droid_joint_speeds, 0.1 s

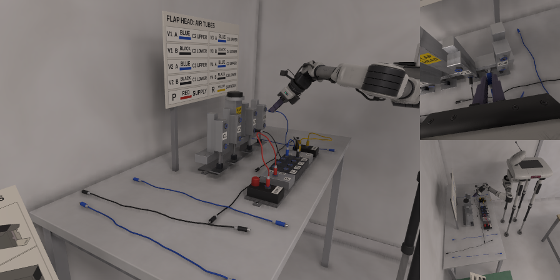R joints -82 99 82 133 112 64 -58, 722 81 1069, 67 -2 -74, -3 -100 1, 11. Torso joints 686. Base. Camera 297 1303 1300, 50 -82 -28, -85 -52 1

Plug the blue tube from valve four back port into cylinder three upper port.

[-0.59, -0.04, 0.06, 0.06, -0.15, -0.29, 0.46, 1.00, 0.017, 0.000, 0.000, 0.00]
